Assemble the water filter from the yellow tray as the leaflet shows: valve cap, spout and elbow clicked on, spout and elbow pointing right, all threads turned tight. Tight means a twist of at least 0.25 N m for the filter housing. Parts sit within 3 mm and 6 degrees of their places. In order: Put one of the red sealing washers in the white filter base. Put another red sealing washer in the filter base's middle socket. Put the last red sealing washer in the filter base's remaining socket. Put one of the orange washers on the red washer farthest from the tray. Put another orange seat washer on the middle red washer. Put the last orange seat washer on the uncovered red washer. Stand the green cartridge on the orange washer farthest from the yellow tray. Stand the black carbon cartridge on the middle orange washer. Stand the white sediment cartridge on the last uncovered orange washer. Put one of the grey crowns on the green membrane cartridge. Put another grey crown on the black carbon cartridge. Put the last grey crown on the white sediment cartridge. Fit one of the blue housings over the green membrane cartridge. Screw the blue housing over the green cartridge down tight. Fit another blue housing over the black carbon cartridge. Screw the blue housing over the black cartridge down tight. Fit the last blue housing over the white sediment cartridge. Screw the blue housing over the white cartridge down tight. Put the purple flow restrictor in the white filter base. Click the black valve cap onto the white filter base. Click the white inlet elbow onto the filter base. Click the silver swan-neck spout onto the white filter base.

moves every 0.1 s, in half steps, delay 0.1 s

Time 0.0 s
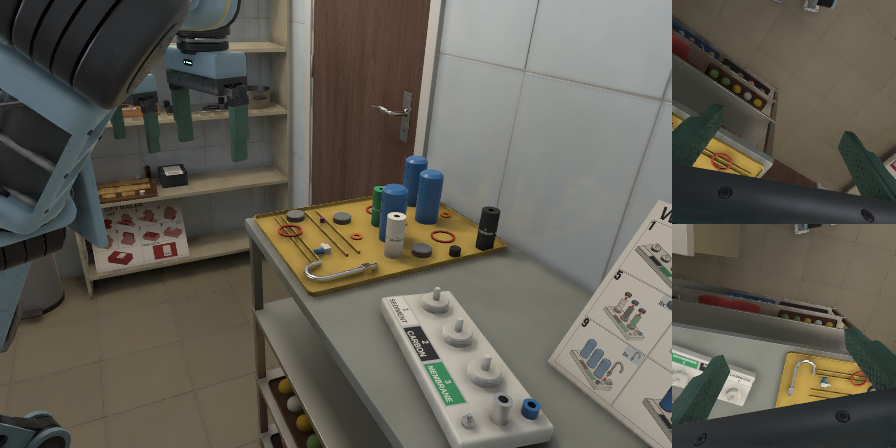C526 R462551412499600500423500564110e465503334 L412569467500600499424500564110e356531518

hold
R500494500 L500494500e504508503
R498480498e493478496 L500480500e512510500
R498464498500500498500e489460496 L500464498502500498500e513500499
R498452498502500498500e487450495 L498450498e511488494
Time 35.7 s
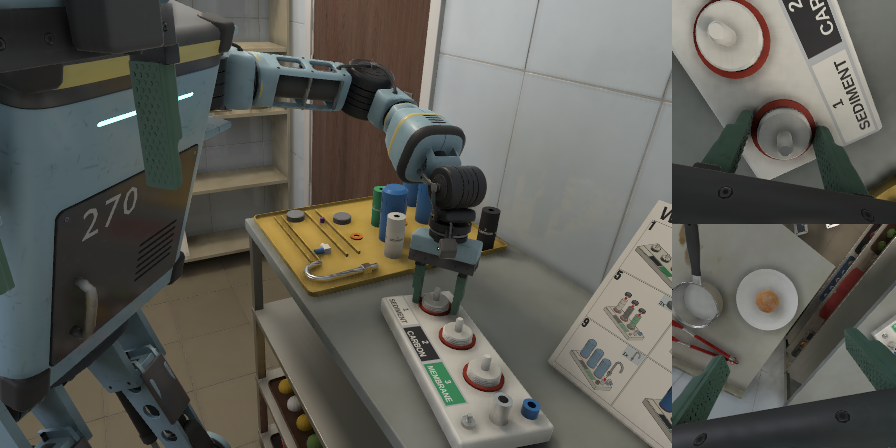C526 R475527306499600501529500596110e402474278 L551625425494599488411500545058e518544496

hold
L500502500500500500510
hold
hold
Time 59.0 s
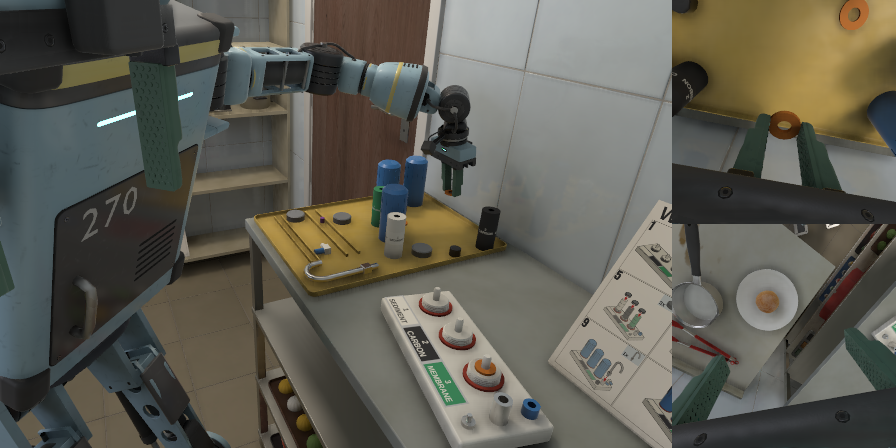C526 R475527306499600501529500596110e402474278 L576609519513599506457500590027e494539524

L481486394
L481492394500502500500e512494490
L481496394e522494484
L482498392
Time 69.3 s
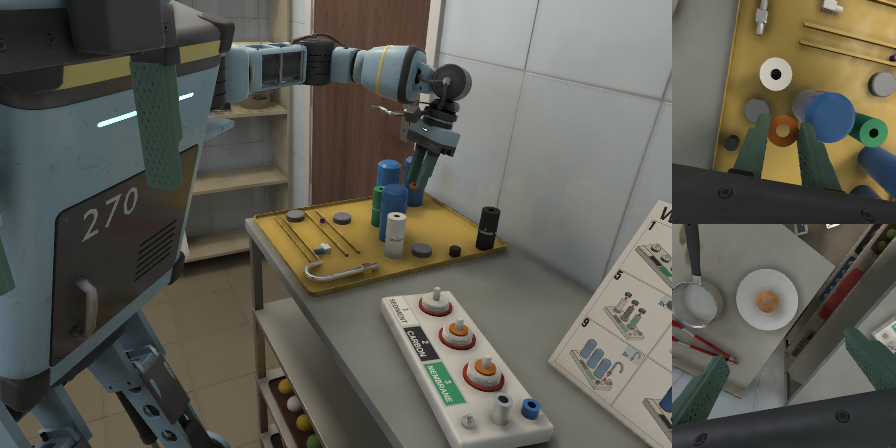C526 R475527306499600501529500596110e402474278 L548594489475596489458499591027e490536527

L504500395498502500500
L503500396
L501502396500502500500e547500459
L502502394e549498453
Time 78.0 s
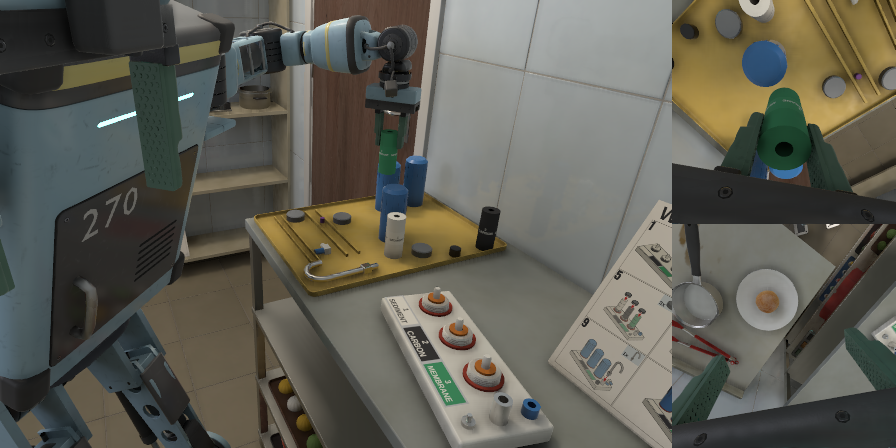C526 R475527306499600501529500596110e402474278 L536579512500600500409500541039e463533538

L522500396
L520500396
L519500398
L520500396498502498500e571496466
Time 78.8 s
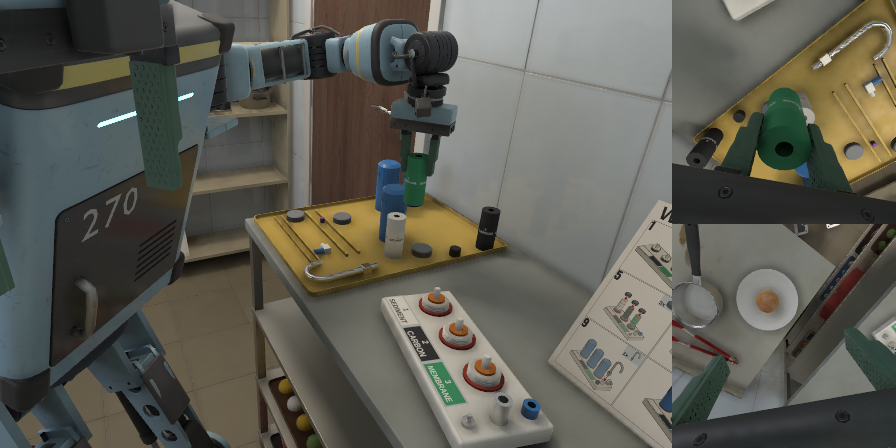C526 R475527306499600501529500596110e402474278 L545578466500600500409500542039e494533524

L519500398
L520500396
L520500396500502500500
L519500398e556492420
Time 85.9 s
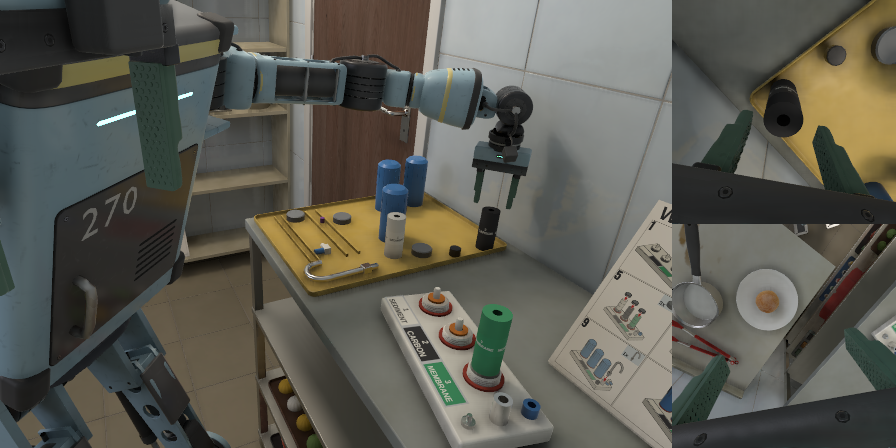C526 R475527306499600501529500596110e402474278 L593606495500600500409500540058e517543499

L502548498
L502538500
L500526502
L500512500
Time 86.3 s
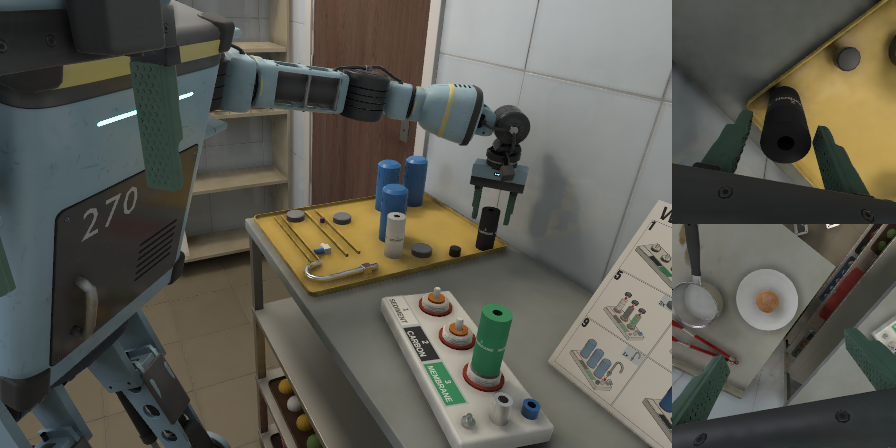C526 R475527306499600501529500596110e402474278 L594616495500600500409500540058e518547496

hold
L500500500
L500500500500500500473
hold
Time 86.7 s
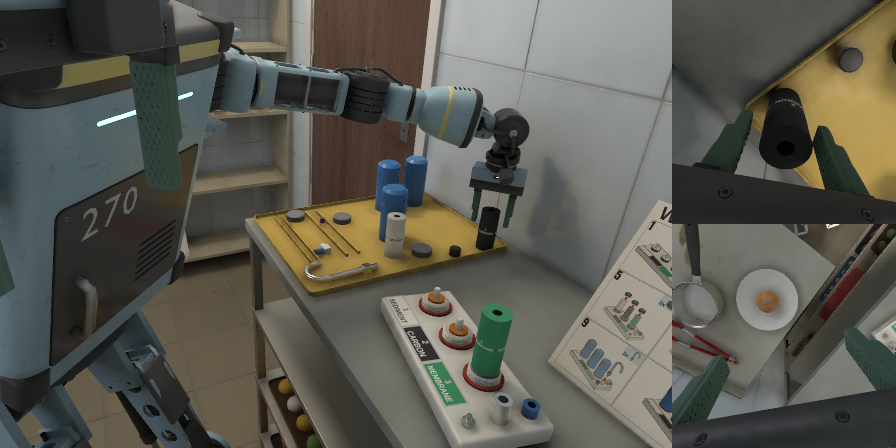C526 R475527306499600501529500596110e402474278 L594617495500600500409500541058e518548496

hold
hold
hold
hold
L500478500
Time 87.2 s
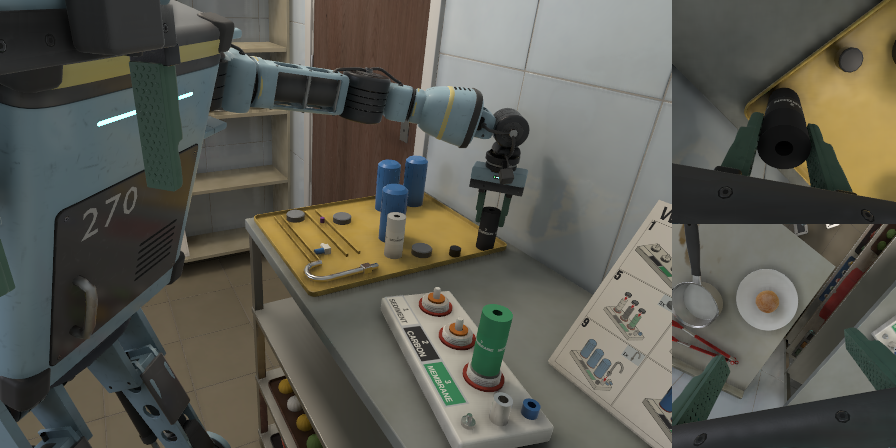C526 R475527306499600501529500596110e402474278 L594617495500600500409500541039e518548496

L498454498500500500490
L491432484e490462527
L485422466
L477426444
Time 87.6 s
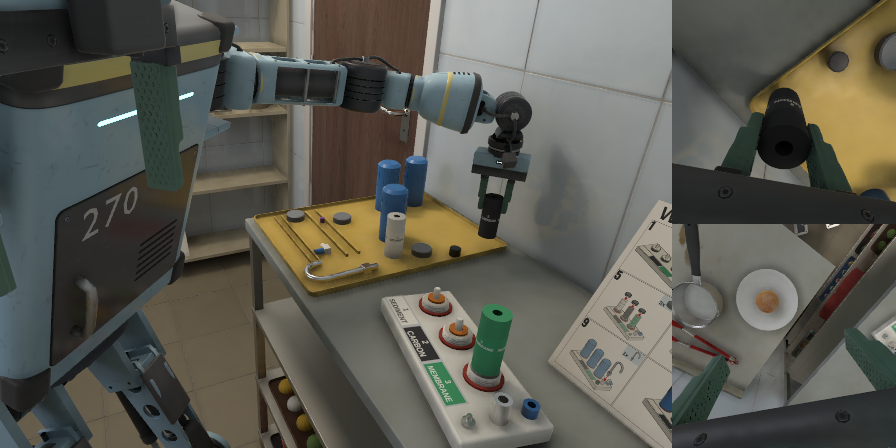C526 R475527306499600501529500596110e402474278 L593605493500600500409500541039e516543500

L468440426498502500500
L463456413
L460466406500502502500
L461478404
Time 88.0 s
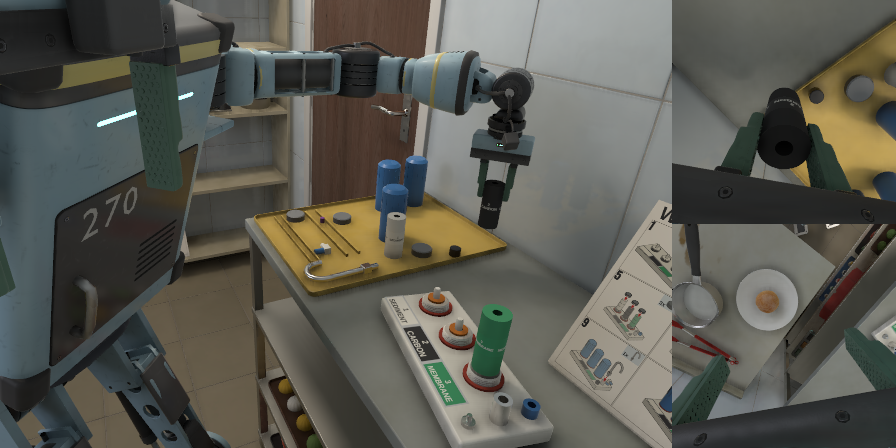C526 R475527306499600501529500596110e402474278 L585593476501600500409501542039e513538505

L460486400
L460492400500502500500
L459496402e515494477
L459498402
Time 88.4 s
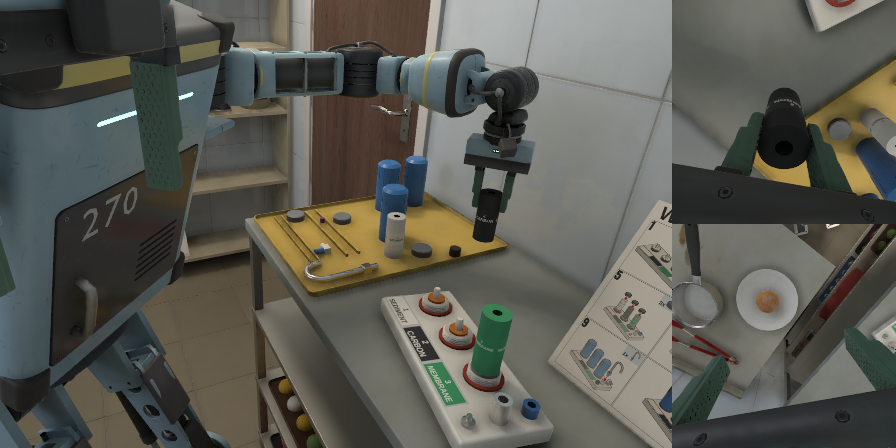C526 R475527306499600501529500596110e402474278 L576590454500600500410500543039e515537502

L459498402498502500500
L459502402
L459502402500502502500
L459502402500502502500
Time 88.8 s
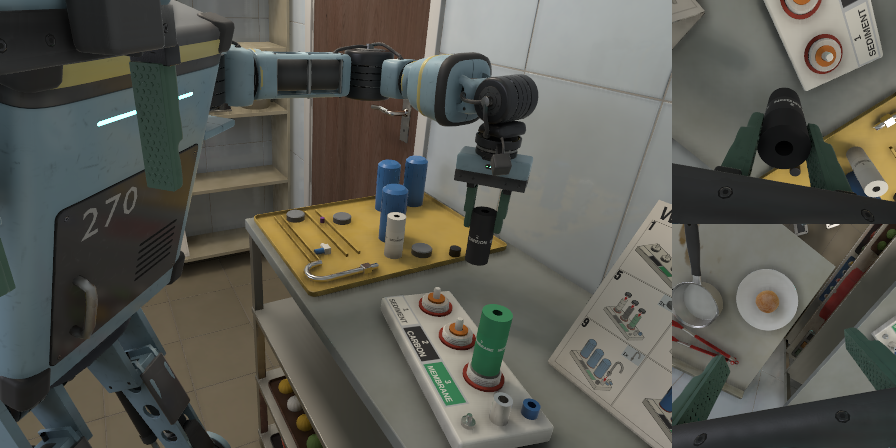C526 R475527306499600501529500596110e402474278 L567590432500600500410500544039e519537495

L459502402500502500500
L461510404
L465520413e518504442
L476530440498502500500
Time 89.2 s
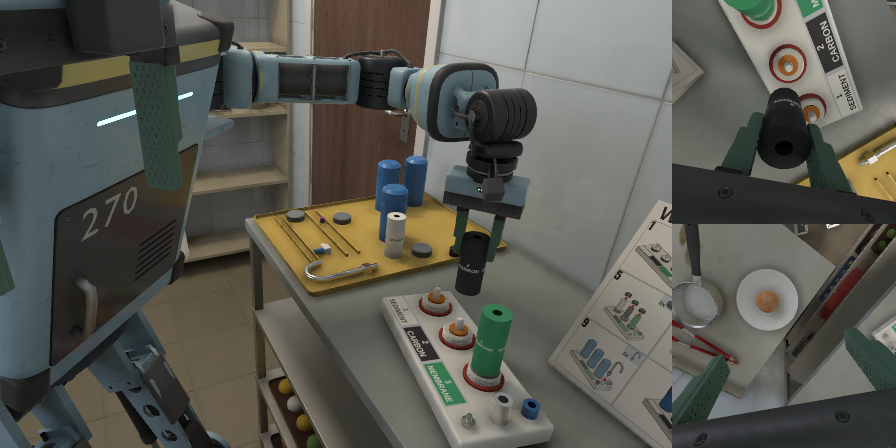C526 R475527306499600501529500596110e402474278 L559592411500600500411500545039e525538482

L486532469
L494522489
L498508498500500500500
hold
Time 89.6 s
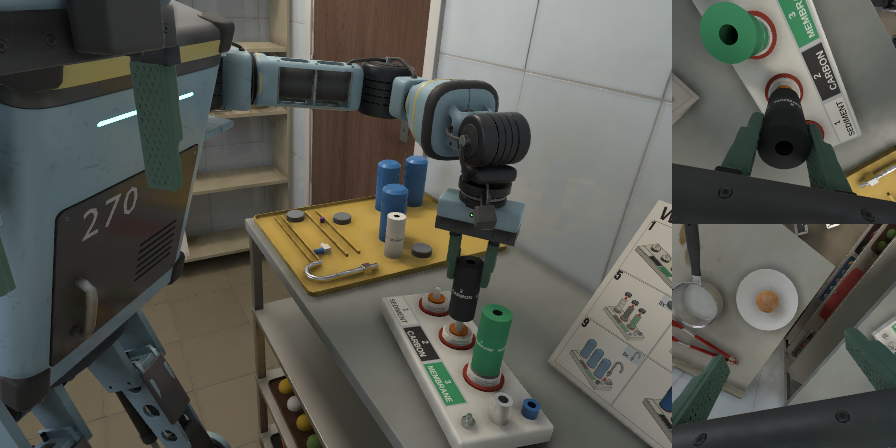C526 R475527306499600501529500596110e402474278 L556597404500600500411500545039e526540476

hold
L502508502
L502514502
L500514502
L500510500
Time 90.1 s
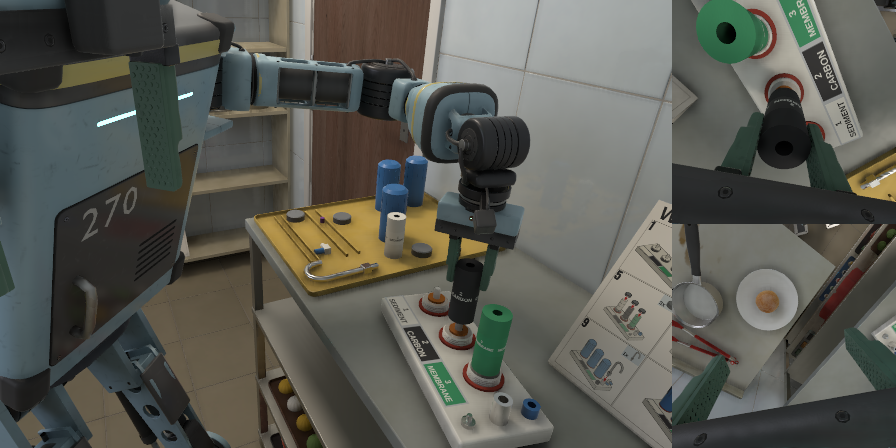C526 R475527306499600501529500596110e402474278 L556599405500600500411500545039e526541476

L500514500
L500516500
L500518500
L500516500
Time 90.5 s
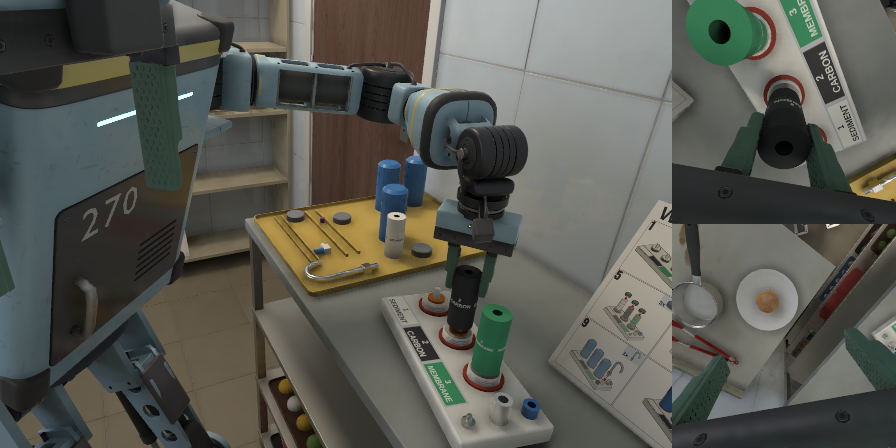C526 R475527306499600501529500596110e402474278 L556602405500600500411500545039e526543476

L500510500
hold
hold
L500500500500500500510
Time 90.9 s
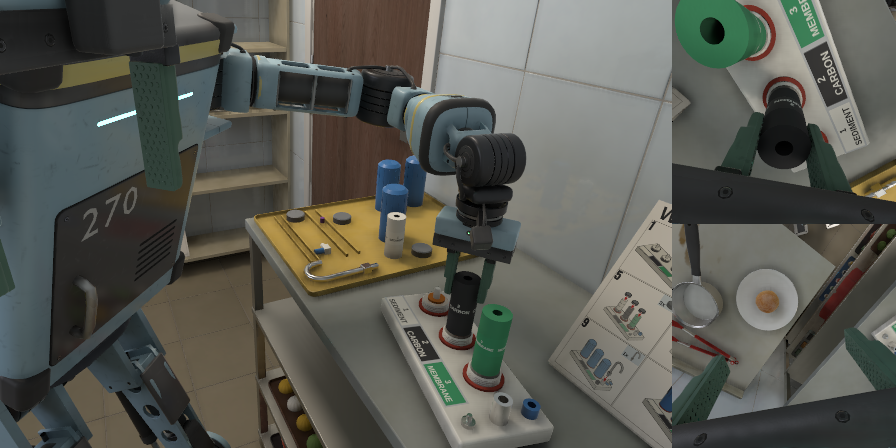C526 R475527306499600501529500596110e402474278 L556604405500600500411500545039e526544476

hold
hold
hold
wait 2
L500480500
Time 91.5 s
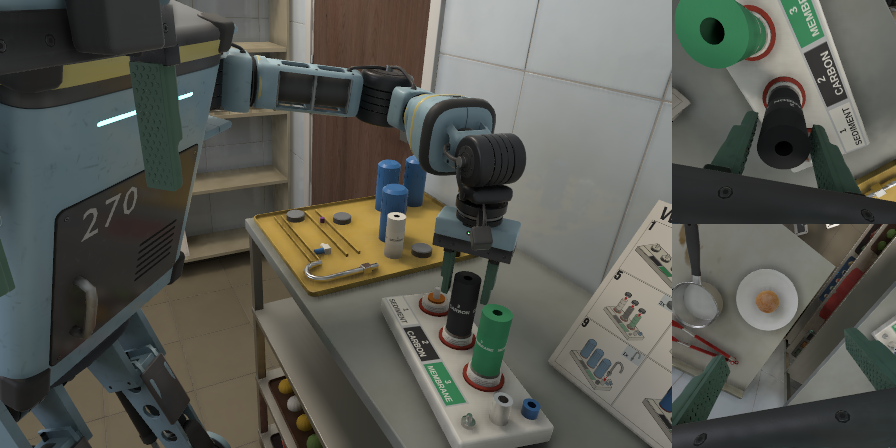C526 R475527306499600501529500596110e402474278 L556604405500600500411500545049e526544476

L500458502
L497440514
L491436533500500500509
L487450561
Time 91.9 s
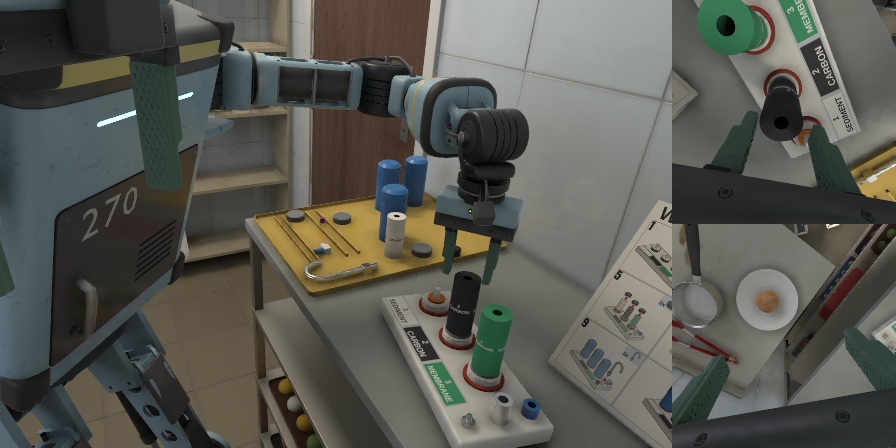C526 R475528306499600501529499596110e402474278 L555595407500600500411500545049e526540478

L482472588500498500500
L479488602
L479496602502498502500
L479500600502498502500
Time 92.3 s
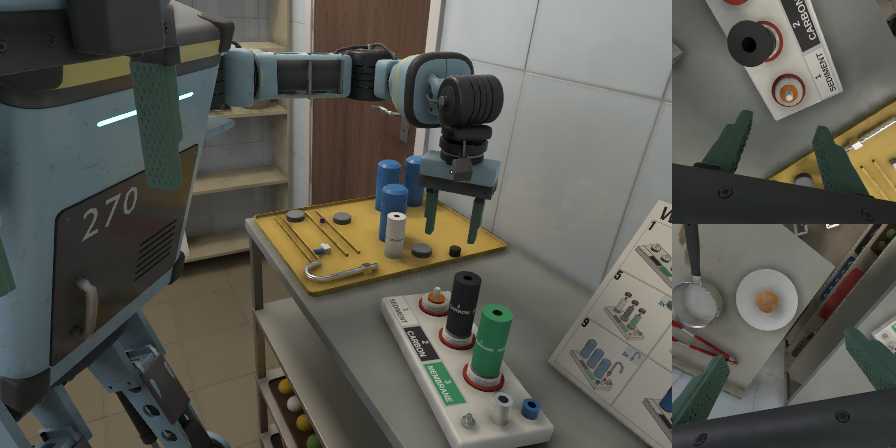C526 R475527306499600501529499596110e402474278 L551589426501600500410501544058e520537494

L479500600
L479500602500498500500
L479502602500496500500e433490574
L479502600
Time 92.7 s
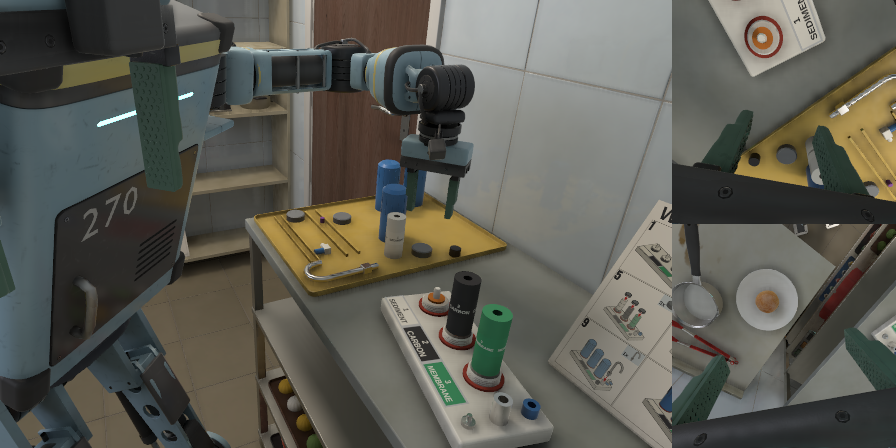C526 R475527306499600501529499596110e402474278 L547589449501600500410501543058e507537512

L479504600502498502500
L479512600
L480522596500498500500
L482540586
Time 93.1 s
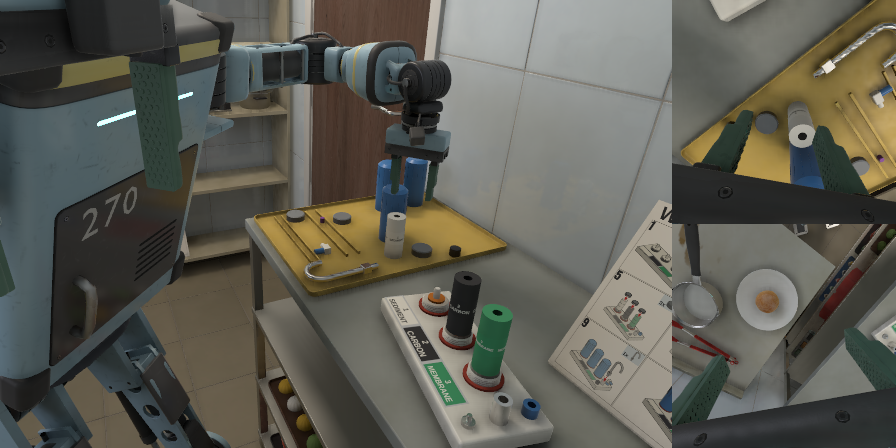C526 R475528306499600501529499596110e402474278 L542591471500600500409500542058e491536526

L485552570
L491552541
L497546516
L499526504
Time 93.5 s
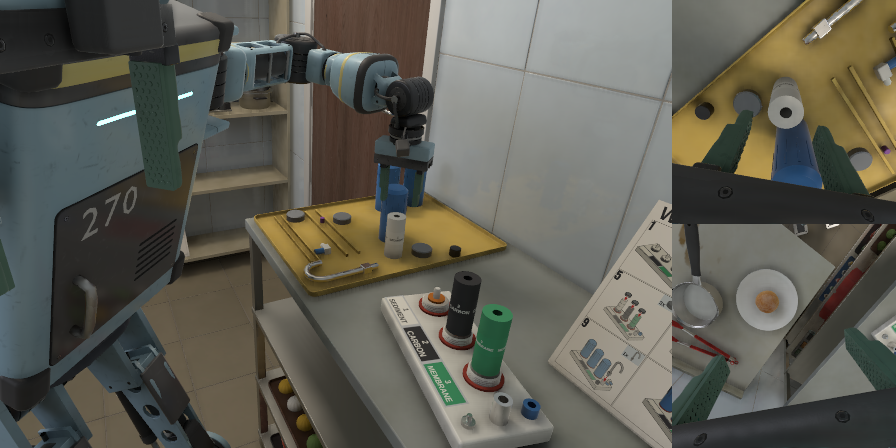C526 R475527306499600501529499596110e402474278 L539601483500600500409500541058e480536532

hold
L500500500
hold
L500504498
L498520498
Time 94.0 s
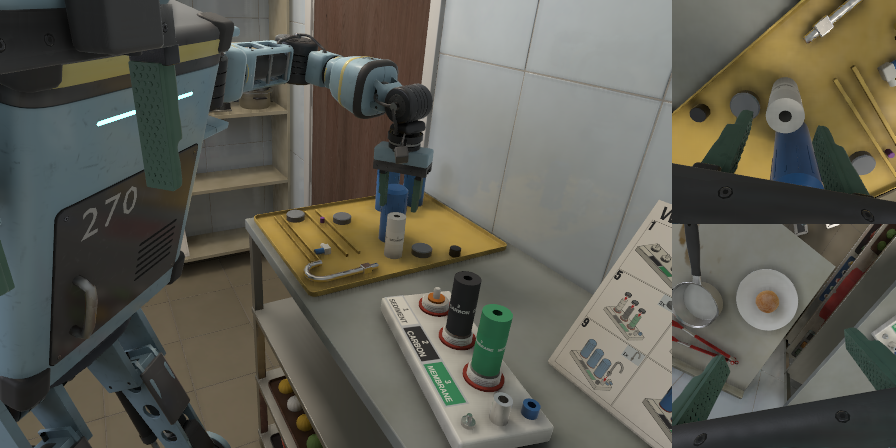C526 R475527306499600501529500596110e402474278 L539603483500600500409500541058e480536532

L498538500
L498548500
L500546500
L500536500
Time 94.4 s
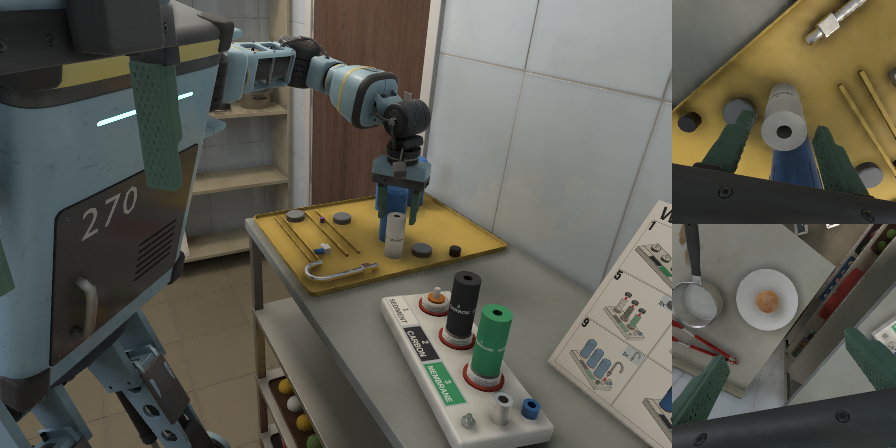C526 R475527306499600501529500596110e402474278 L539612483500600500409500541058e481538532

L500526500
L500514500
hold
hold
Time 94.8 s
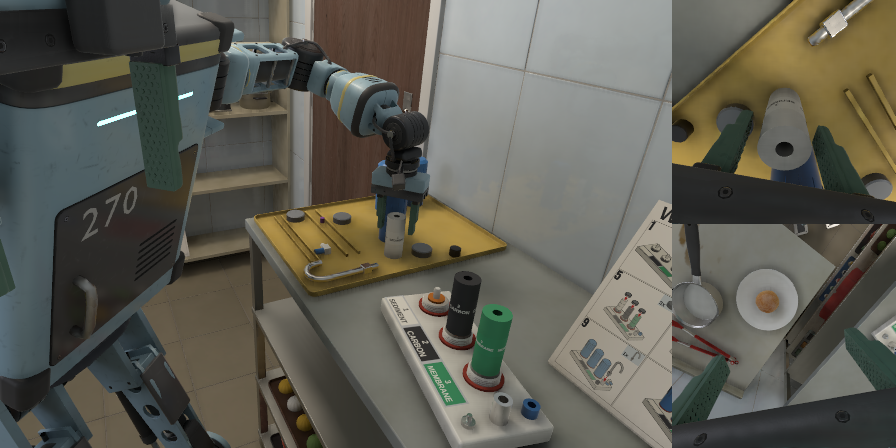C526 R475527306499600501529500596110e402474278 L539617483500600500409500541058e482539531

L500500500500500500473
hold
hold
hold
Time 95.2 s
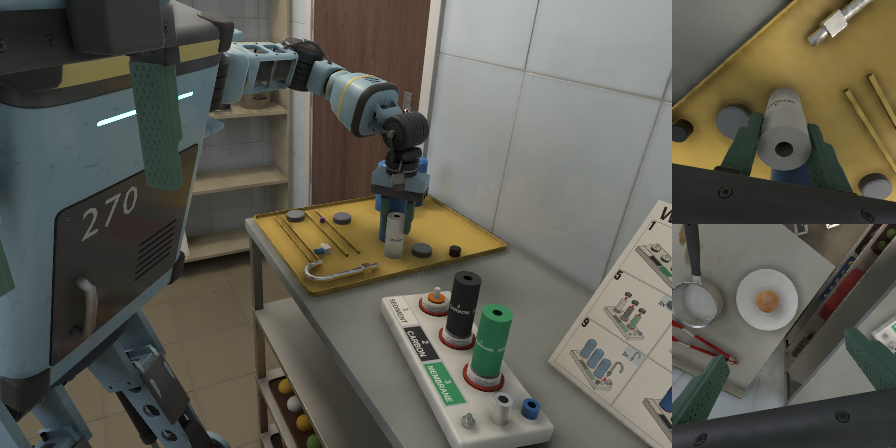C526 R475527306499600501529500596110e402474278 L539617483500600500409500541039e482539531

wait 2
L500478500
L500454498
L502432488
L505418475
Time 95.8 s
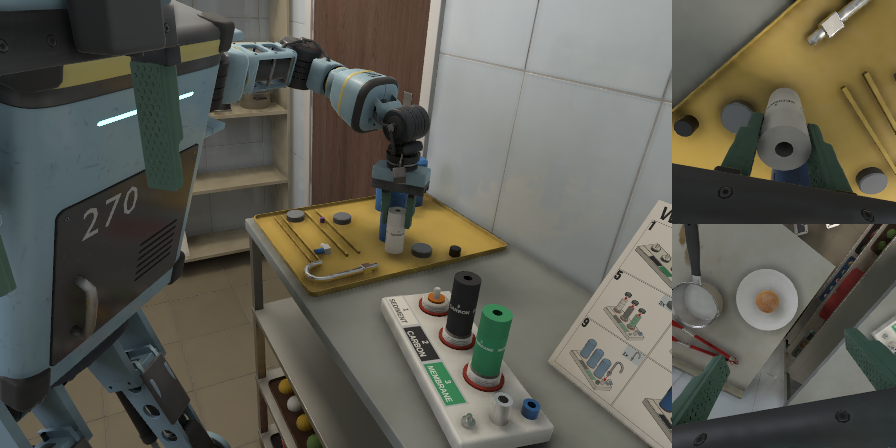C526 R475527306499600501529500596110e402474278 L539612483500600500409500541039e481538531

L510418453
L514428431
L518450416502502502500e565494463
L520468404
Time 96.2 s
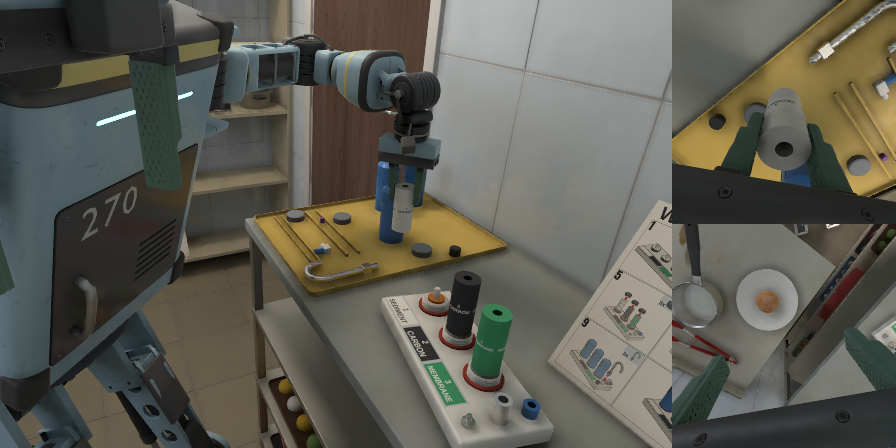C526 R475527306499600501529500596110e402474278 L541595473500600500409500541039e487537529

L521482398500504500500
L522492396
L522500396498502498500
L522504396498504498500
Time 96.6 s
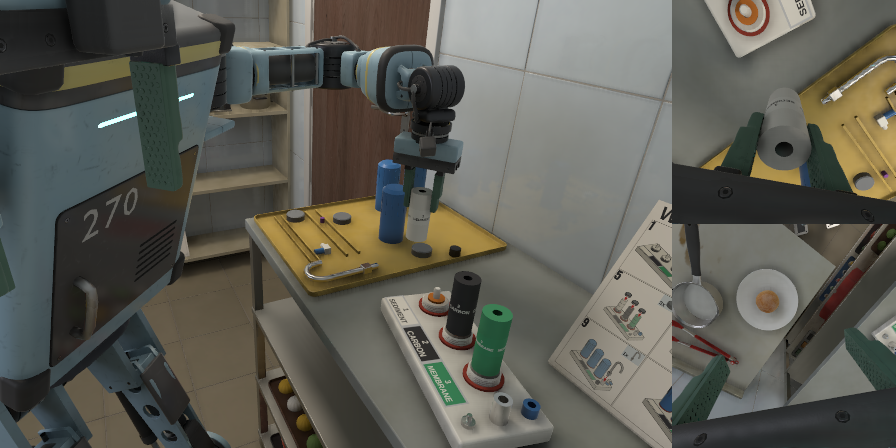C526 R475527306499600501529500596110e402474278 L546590451499600500410499543039e504537516

L521512400e559502422
L519520410500502500500
L513528439
L507534469
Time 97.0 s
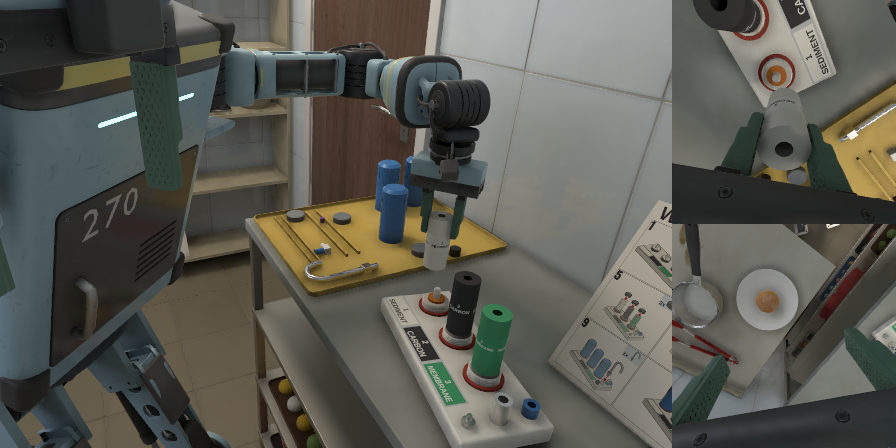C526 R475527306499600501529500596110e402474278 L550592430500600500411500545039e517538499

L502522490
hold
hold
hold
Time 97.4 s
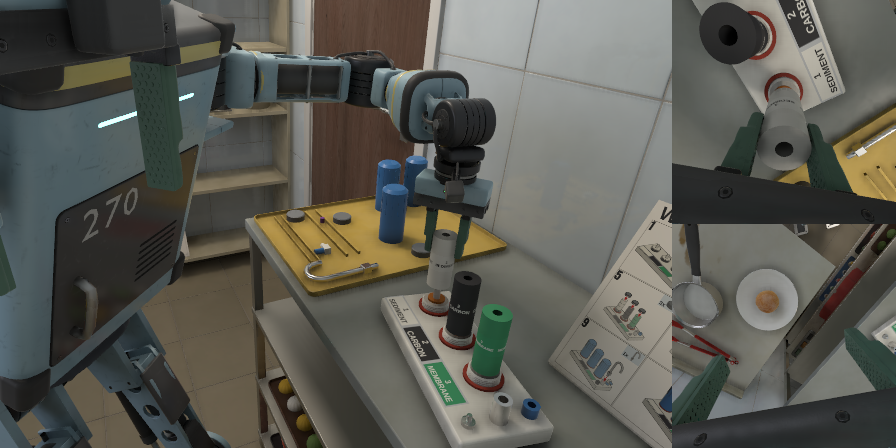C526 R475527306499600501529500596110e402474278 L551597426500600500411500545039e519540496

L502508500
L502516502
L502516502
L500512500
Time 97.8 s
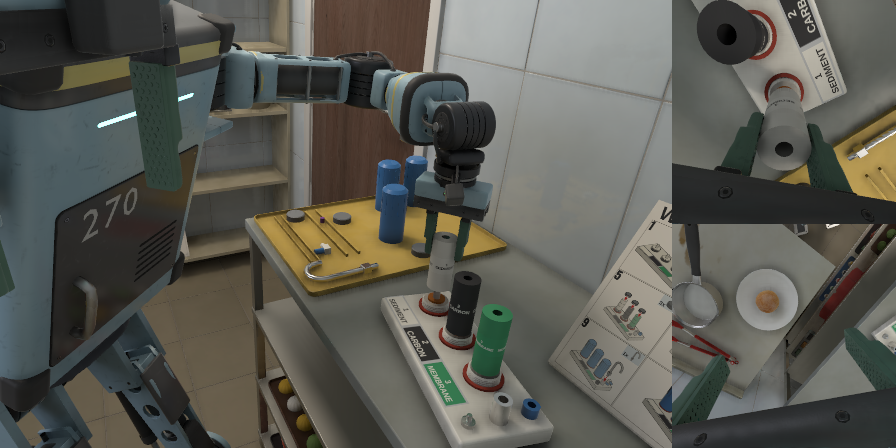C526 R475527306499600501529500596110e402474278 L551599426500600500411500545039e519541496

L498514500
L500516500
L500518500
L500518500
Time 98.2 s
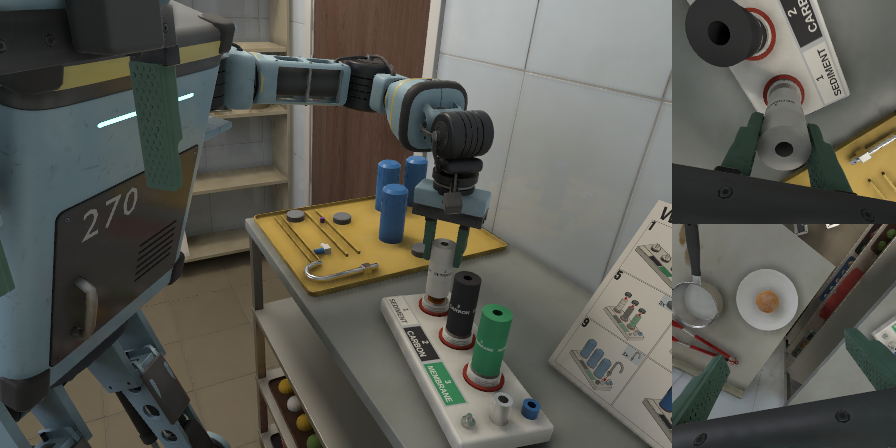C526 R475527306499600501529500596110e402474278 L551602426500600500411500545039e519542496

L500512500
hold
hold
L500500500500500500510
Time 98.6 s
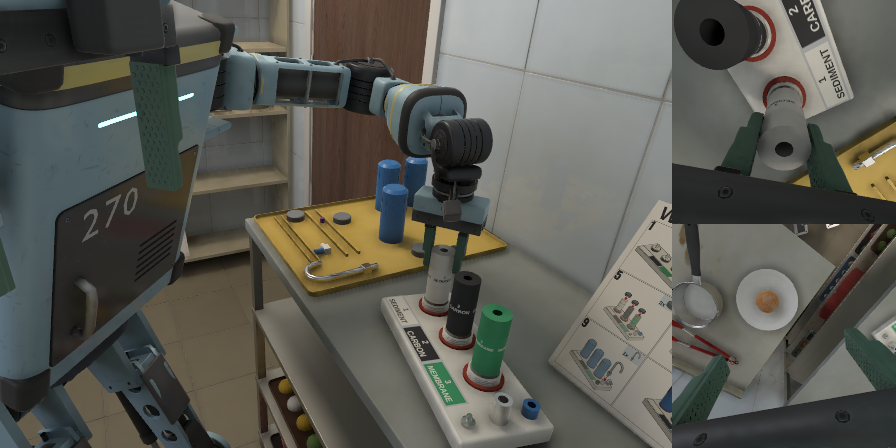C526 R475527306499600501529500596110e402474278 L551605426500600500411500545039e519543496

hold
hold
hold
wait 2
L500480500
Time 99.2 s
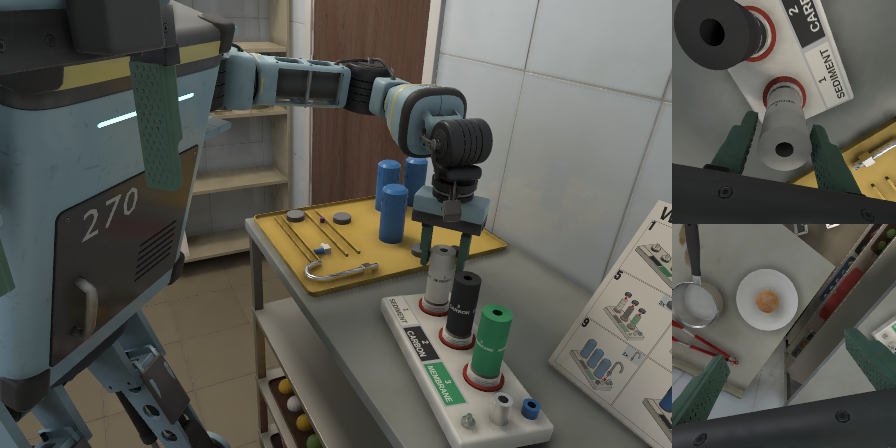C526 R475527306499600501529500596110e402474278 L551605426500600500411500545049e519543496

L500458502
L495440513
L488434530500500500511
L476450558500502500500
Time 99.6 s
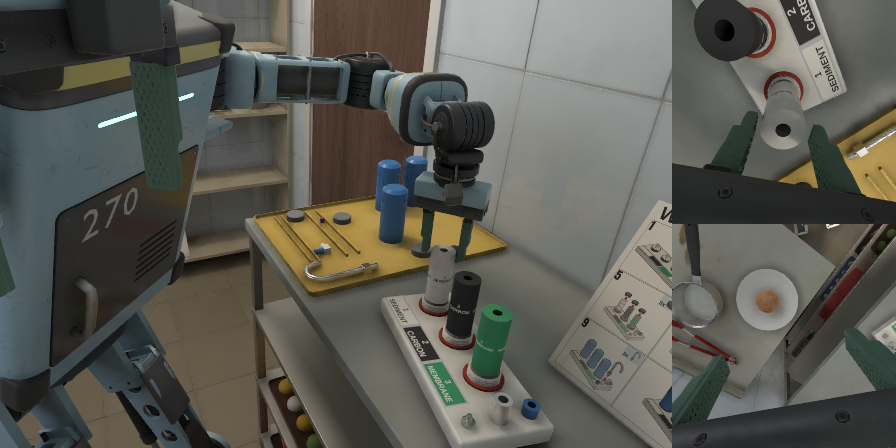C526 R475528306499600501529500596110e402474278 L551597427500600500411500545049e518540497

L466472585
L462488596500502502500
L459496598500504502500
L459500598502504500500
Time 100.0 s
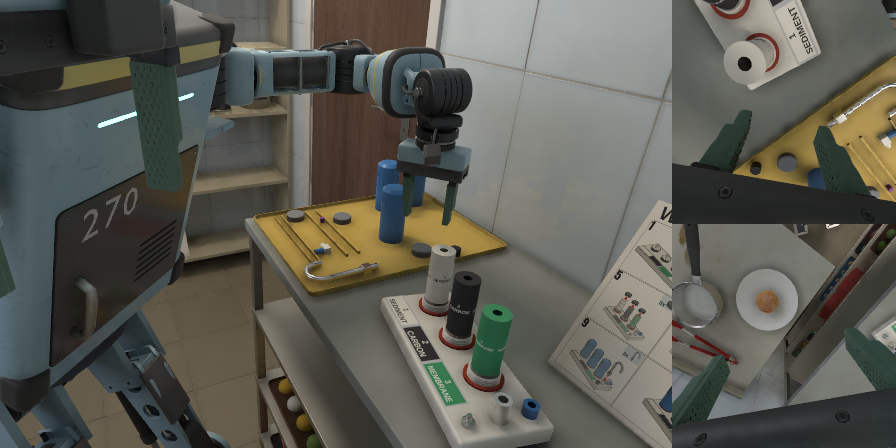C526 R475527306499600501529499596110e402474278 L544589443500600500411500546060e508537512

L462500596502504500500
L462500596500504502500
L462500596500504502500
L459502598500504500500
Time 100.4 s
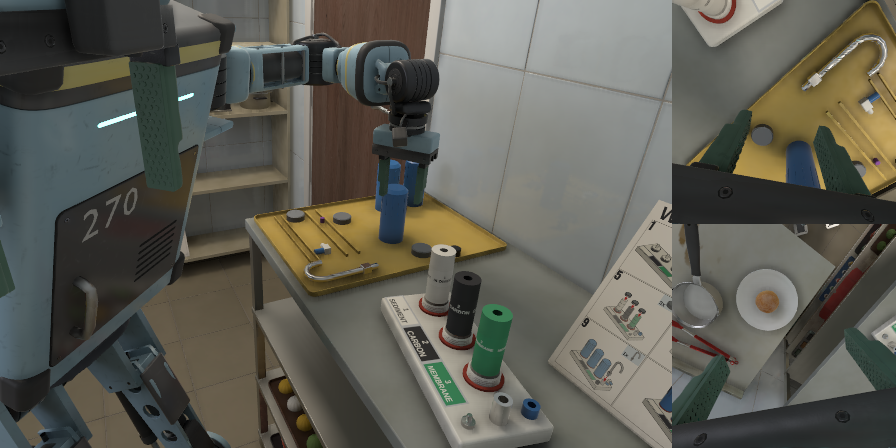C526 R475528306499600501529499596110e402474278 L535589465500600500413500549060e489536527

L459504598500504500500
L462506594502506500500
L462510596e407494525
L462516594500504502500e408500520
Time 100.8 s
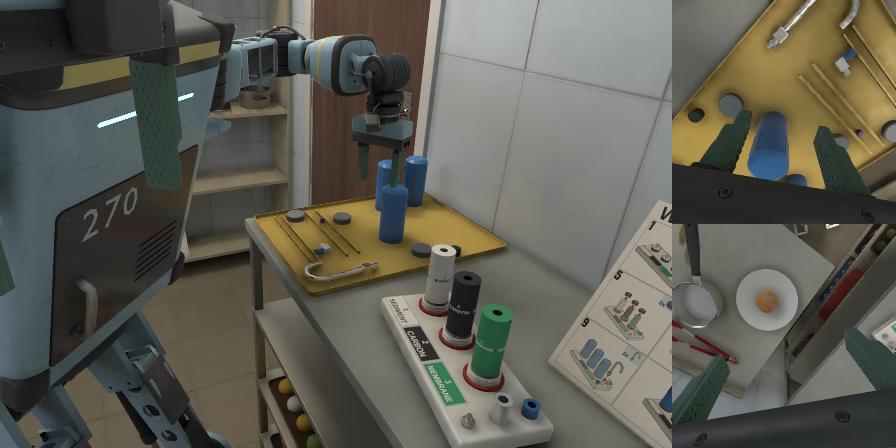C526 R475527306499600501529499596110e402474278 L526590486500600500415500552060e468533537

L462522594
L463532590500502500500
L464544586502504500500
L469556579
